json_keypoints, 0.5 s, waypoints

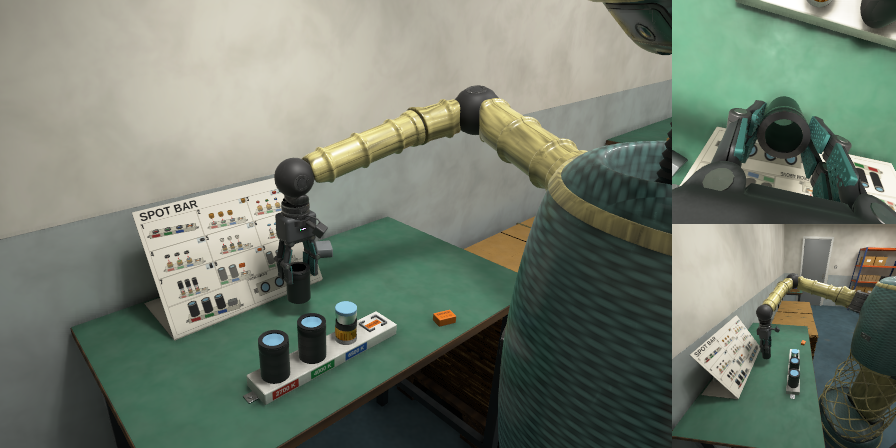R 716 -205 914, 0 0 -100, 40 92 0, 56. Base. Camera 111 634 1496, 47 -78 -41, -86 -51 0
{"arm": {"points": [715.4, -204.9, 1034.5, 700.6, -240.3, 914.5, 731.2, -170.4, 914.4]}, "base": [0.0, 0.0, 0.000]}

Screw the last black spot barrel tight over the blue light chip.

{"arm": {"points": [629.8, -187.1, 1108.0, 641.0, -220.9, 988.2, 619.0, -154.7, 987.8]}, "base": [0.0, 0.0, -0.001]}
